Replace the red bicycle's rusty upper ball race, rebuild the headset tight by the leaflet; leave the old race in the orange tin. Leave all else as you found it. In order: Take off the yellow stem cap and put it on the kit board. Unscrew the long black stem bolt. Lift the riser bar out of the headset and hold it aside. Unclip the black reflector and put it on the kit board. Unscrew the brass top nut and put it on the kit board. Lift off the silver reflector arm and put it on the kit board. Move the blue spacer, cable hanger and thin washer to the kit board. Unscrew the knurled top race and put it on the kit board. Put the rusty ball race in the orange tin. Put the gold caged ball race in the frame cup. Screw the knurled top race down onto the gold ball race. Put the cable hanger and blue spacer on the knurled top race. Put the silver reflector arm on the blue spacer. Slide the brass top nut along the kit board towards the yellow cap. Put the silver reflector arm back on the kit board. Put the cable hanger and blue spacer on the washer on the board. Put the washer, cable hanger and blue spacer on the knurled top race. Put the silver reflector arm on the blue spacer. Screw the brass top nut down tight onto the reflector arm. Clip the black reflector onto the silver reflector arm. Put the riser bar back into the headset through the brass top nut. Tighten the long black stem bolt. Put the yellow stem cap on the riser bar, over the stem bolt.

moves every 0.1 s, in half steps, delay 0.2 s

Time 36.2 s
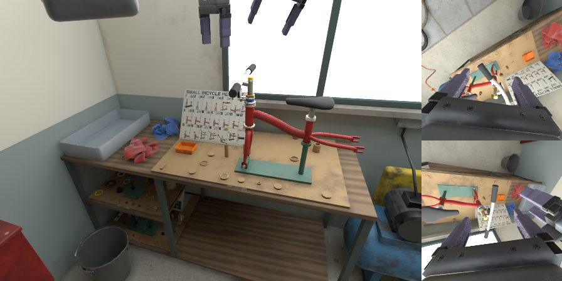C530 R538511430469591526405469494094e547443340 L502523438500600500449500586094e466406486

R512476499489488481500e487436533
R514476497489490483500e483438529
R516476495489490483500e481440527
R516478491489492483500e479446523
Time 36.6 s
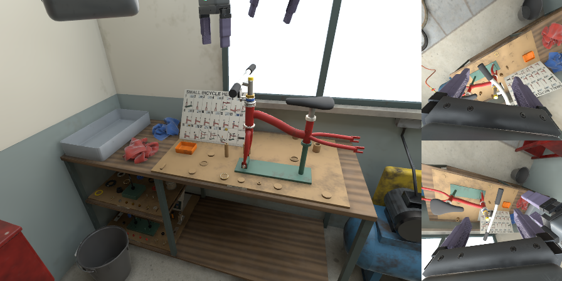C530 R540506430480597515403482487094e544429347 L502523438500600500449500586094e466406486

R516478491491496486500e477450519
R516478491491496488500e477456515
R516480491493496488500e479462515
R514482491492498490500e481468511
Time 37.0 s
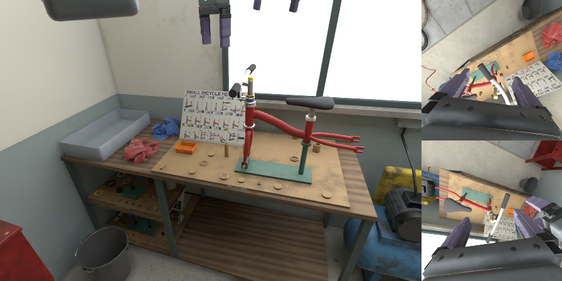C530 R544501428490599506402492483094e539418351 L502523438500600500449500586094e466406486

R512484491494500492500e484472509
R510488492496500492500e486478507
R506492494496500494500e490486506
R504494498e494492504
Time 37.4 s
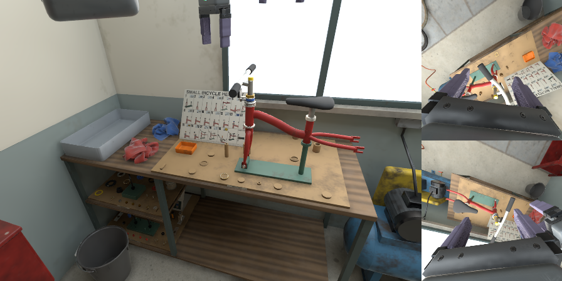C530 R547497426498600501402498482094e536411353 L502523438500600500449500586094e466406486

hold
hold
hold
L508494508500478500497
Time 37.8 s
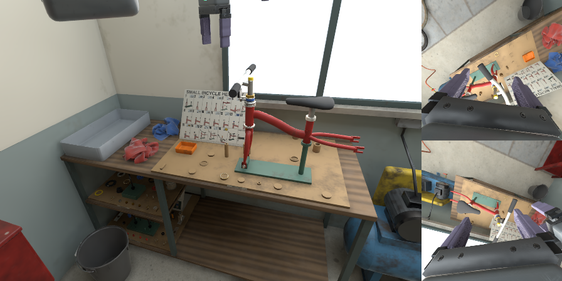C530 R548496426500600500402500482094e535410354 L502523438500600500449500586094e466406486

L517486519500452500491
L527478529500428500500
L533474533500412500484
L534472538500402500500
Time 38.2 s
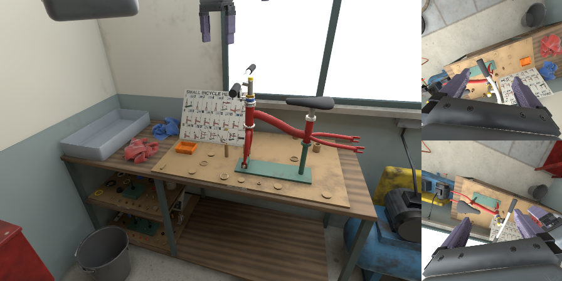C530 R547496426500600500402500482094e535410354 L505520442500600500424500565094e465407491

L534472540500400500478
L534470540500400500500
L534470538500400500490e495506522
L536472540502400500500
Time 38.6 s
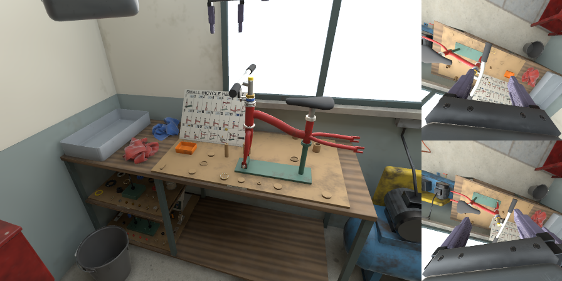C530 R547496426500600500402500482094e535410354 L513514450500600500400500495072e464409498

L536472540502400500494
L534470540500400500500
L534470540500400500494
L534472538500400500500
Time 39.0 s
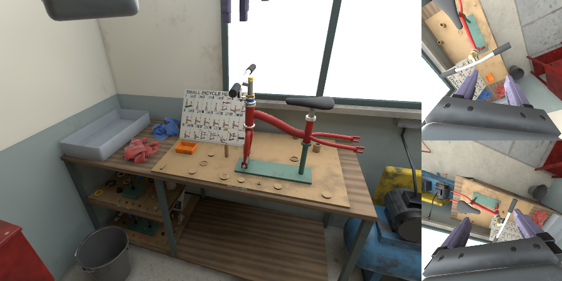C530 R548496426500600500402500482094e535410354 L521507459500600500432500427060e464412503

L534472538502400500494
L536470540502400500500e502504498
L536472538500400500494e501492488
L532478537500404500500e503494488
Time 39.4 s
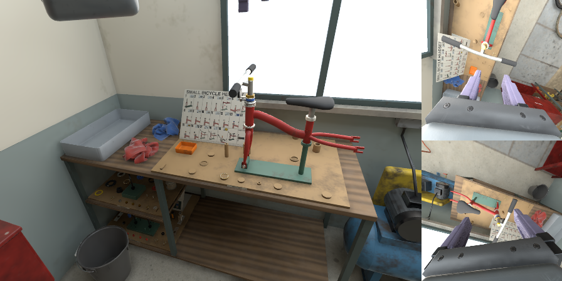C530 R548496426500600500402500482094e535410354 L528501467500600500502500400048e465414504

L530484535502410500500e505496486
L523508525502436500500e506506494
L513526513500466498500
L504524504500486500500
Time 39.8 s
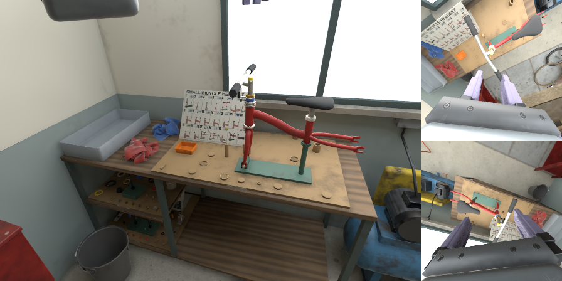C530 R548496426500600500402500482094e535410354 L535498475500600500561500421042e466414502

hold
hold
hold
R500502500 L500502500
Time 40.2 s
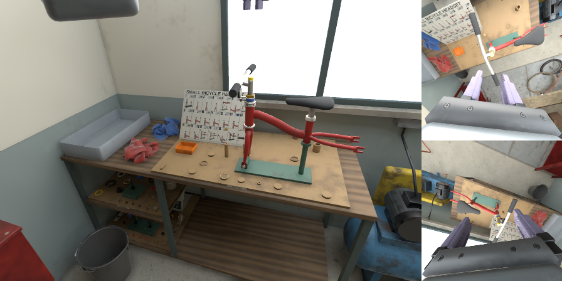C530 R548496426500600500402500482094e535410354 L535502475500600500566500425042e467416503

R500510500e500510500 L502510500e500510500
R500522498e500522500 L500520500e498522500
R500532498e498532500 L498532500e498532500
R500540500e500540500 L500540500e498538502
R500548500e504544502 L500548500e502544502
